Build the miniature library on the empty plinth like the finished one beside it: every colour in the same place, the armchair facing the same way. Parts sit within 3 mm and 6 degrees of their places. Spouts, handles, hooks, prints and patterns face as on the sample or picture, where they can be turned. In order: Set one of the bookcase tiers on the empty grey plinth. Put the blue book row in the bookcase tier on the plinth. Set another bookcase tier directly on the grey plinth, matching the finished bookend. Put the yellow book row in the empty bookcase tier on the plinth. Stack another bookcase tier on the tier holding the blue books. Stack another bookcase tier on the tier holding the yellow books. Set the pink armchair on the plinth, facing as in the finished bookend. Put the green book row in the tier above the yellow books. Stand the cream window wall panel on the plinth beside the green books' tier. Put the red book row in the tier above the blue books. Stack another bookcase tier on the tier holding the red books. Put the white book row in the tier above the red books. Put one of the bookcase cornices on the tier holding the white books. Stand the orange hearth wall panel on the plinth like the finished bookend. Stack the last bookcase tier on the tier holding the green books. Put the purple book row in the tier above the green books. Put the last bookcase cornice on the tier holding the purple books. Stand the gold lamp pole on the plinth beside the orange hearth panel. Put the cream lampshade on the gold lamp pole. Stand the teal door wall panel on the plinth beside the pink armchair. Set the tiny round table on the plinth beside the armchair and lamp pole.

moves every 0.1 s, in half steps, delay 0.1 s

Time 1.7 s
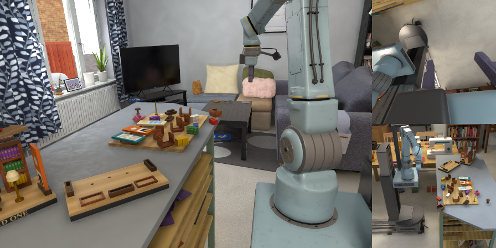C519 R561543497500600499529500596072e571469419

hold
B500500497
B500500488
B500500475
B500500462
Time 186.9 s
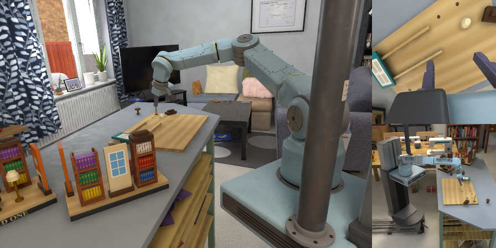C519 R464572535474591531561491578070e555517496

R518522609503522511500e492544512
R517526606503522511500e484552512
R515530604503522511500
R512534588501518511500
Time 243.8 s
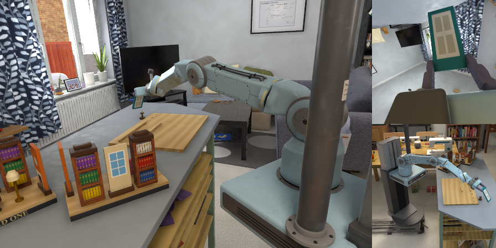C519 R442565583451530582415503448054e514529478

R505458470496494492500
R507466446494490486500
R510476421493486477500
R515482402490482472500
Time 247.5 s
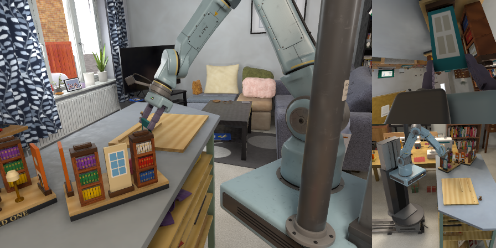C519 R465561431449581471551502414054e548462441

R500516500
R500520500
R500520500
hold
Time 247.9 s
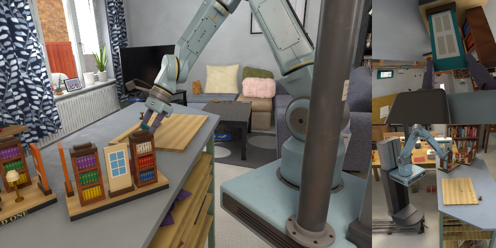C519 R465565431449581471551502414054e547463444

hold
hold
R499504502501500498512
hold
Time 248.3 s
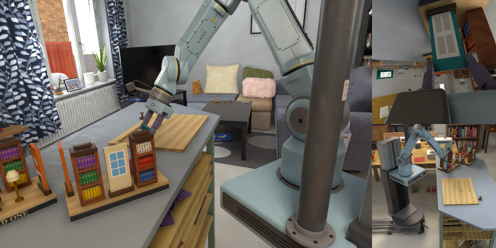C519 R465565431449581471552502414055e546464445

R500502500
hold
hold
hold
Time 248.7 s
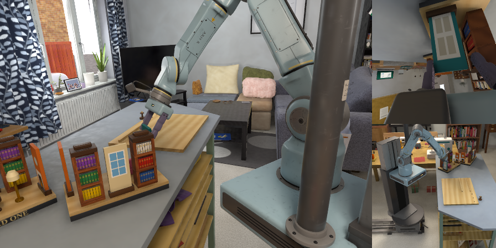C519 R465565431450581471551501414066e546464445

hold
R497498503
R496494507
R500480506
R506464506
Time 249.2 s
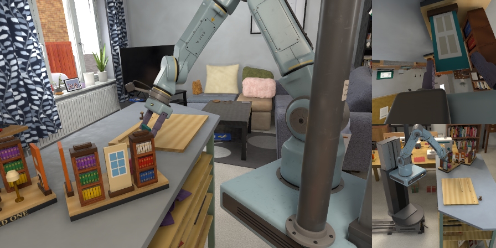C519 R464564432450581471552501414066e546463443

R509452511500502500500
R505450523500504500468
R499462548502512501500
R491478575504520499500
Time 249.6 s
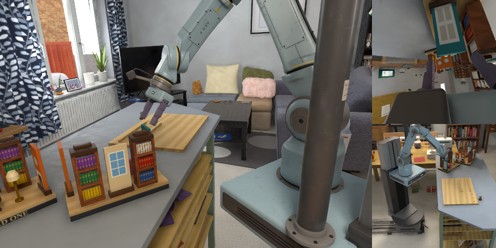C519 R466556435449581472550502414065e551459438

R485492598506526500500
R482502608506528502500
R483508614505528504500
R482512616505530504500
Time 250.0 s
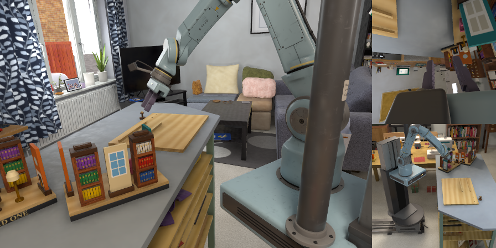C519 R463553457444582486532505405034e549461441

R482516616505530504500e482526543
R484518610505528506500
R484522615506530508500
R486522611506528508500
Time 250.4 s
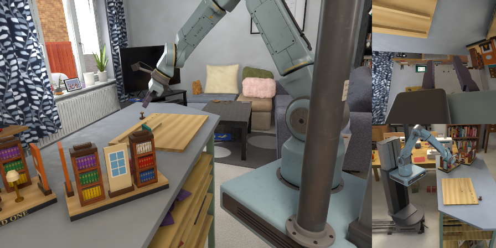C519 R459557482440580501510509401034e545467450

R483524612503528509500
R484526610503528509500
R486528611503528511500
R486530611502528513500
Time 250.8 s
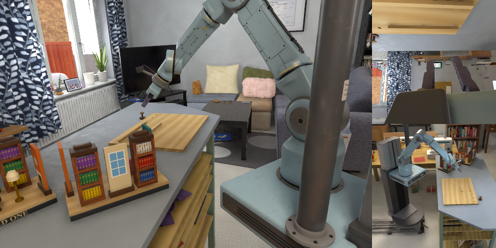C519 R456562507437576517488512401034e541477462

R486532609502526513500
R485532606504524514500
R487534607503524516500
R488538610503526518500
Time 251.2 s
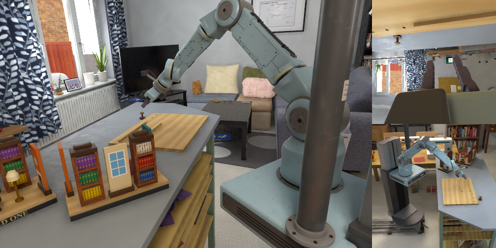C519 R453568527435570529471512405034e539486471

R487538605502524520500
R486540605502524520500
R486546605500522519500
R483548600500520519500
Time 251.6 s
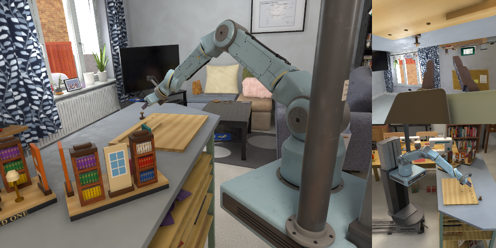C519 R450578554432560543450507413034e537510487

R483546585503518518500
R481544572501516515500
R478536548501508511500
R477522526
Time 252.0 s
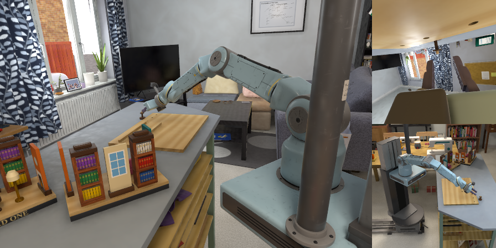C519 R447588571432552552440501420034e532530491

R486508512
hold
hold
hold
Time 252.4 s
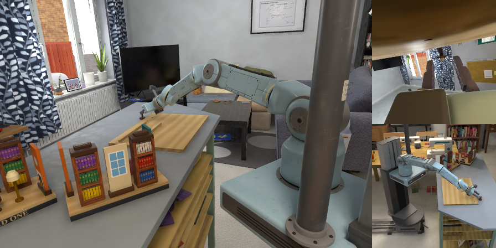C519 R444590574431551552440500420034e528533490

hold
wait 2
R499500497
hold
hold
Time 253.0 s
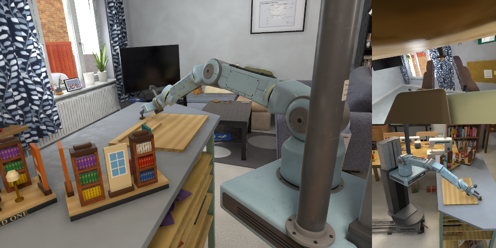C519 R444590573431551552440500420034e529533490

hold
R492504504502502501500
R487508508501502503500
R484512512
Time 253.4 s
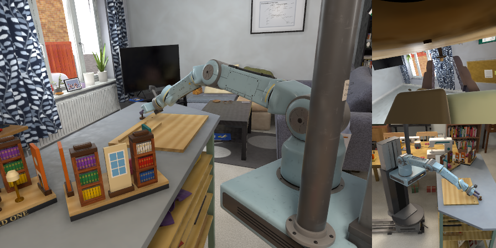C519 R442591574431550553439500421034e527536489

R485510514
R482508509
R487508506502500501483
R493504502
